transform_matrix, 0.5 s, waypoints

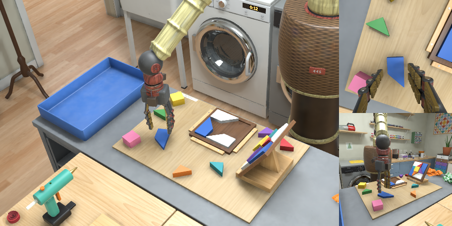R 620 -496 70, 0 0 -100, -12 99 0, 63. Camera 1734 113 1194, -68 -35 -64, -37 92 -10
matrix: -0.993 -0.115 0.004 0.620 -0.115 0.993 0.004 -0.496 -0.004 0.004 -1.000 0.070; gripper: 0.063

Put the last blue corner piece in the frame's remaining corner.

matrix: -0.993 -0.115 0.006 0.623 -0.115 0.993 -0.002 -0.496 -0.006 -0.003 -1.000 0.037; gripper: 0.064
